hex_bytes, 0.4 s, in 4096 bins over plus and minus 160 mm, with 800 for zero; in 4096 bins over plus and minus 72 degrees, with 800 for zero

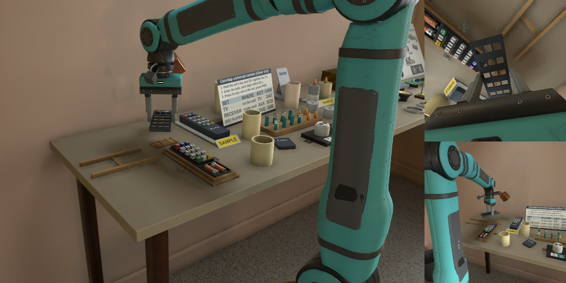R -131 362 1010, 0 100 0, -100 0 -5, 56. Camera 470, 1 39 92, 100 -3 0

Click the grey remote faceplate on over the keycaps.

A3355597A80680852A959
